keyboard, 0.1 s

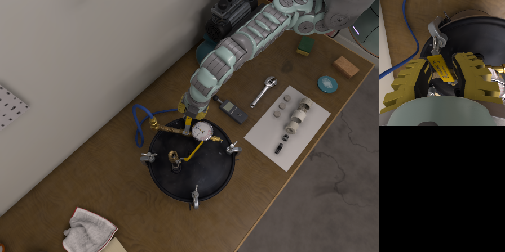R 8 718 349, -19 98 4, 92 19 -33, 30. Camera 1112, 0 92 38, 100 0 0

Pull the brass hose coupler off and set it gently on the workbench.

> a7 r7 w1 k3 e1 j1 x2
